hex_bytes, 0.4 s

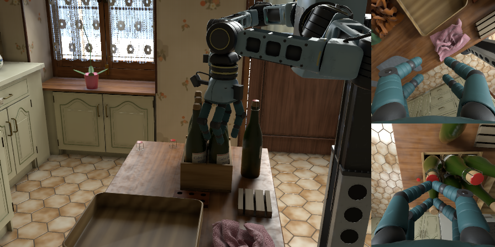R 123 383 1491, 0 100 -1, -8 -1 -100, 0, tips 18 -7 129, 19 5 129, -19 6 129, -19 -6 129. L 87 331 849, 0 100 0, 67 0 75, 38, tips 19 27 131, 19 -27 131, -19 -27 131, -19 26 131. Base. Camera 724, 0 34 94, 100 -1 0

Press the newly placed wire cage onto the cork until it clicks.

8078048A5800800800FFF8007AE82380088D844800880847800780847800800800800800800A87800800800800800800800800800800800800800800800
